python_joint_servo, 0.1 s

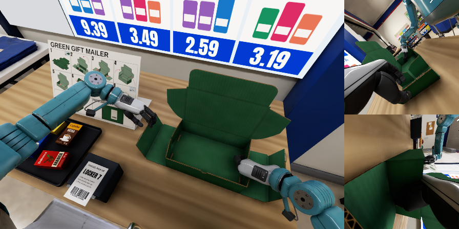R joints 13 34 -32 106 52 -37 -79, 474 -135 23, 69 4 -72, -1 100 5, 0, tips 16 42 124, 22 54 125, 5 54 124. L joints 35 45 -28 79 107 -77 -83, 467 245 89, 3 -36 -93, -7 93 -36, 30, tips 15 -24 124, 21 -68 125, 5 -70 125. Torso joints 294. Base. Head 19 50. Camera 145 26 595, 61 21 -77, 33 -94 0
right.servo_j([0.225, 0.598, -0.558, 1.854, 0.902, -0.641, -1.386])
right.gripper.move(0.000)
right.move_thumb(0.016, 0.042, 0.124)
right.move_index(0.022, 0.054, 0.125)
right.move_middle(0.005, 0.054, 0.124)
left.servo_j([0.608, 0.780, -0.483, 1.376, 1.873, -1.342, -1.441])
left.gripper.move(0.030)
left.move_thumb(0.015, -0.024, 0.124)
left.move_index(0.021, -0.068, 0.125)
left.move_middle(0.005, -0.070, 0.125)
torso.move(0.294)
base.move(0.000, 0.000, 0.000)
head.move(0.337, 0.874)

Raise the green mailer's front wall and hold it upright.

right.servo_j([0.221, 0.598, -0.565, 1.836, 0.909, -0.614, -1.413])
right.move_thumb(0.019, 0.066, 0.112)
right.move_index(0.020, 0.037, 0.118)
right.move_middle(0.005, 0.044, 0.119)
left.servo_j([0.596, 0.749, -0.494, 1.347, 1.852, -1.323, -1.470])
left.gripper.move(0.029)
left.move_thumb(0.015, -0.025, 0.124)
left.move_index(0.021, -0.069, 0.125)
left.move_middle(0.005, -0.069, 0.126)
head.move(0.340, 0.874)
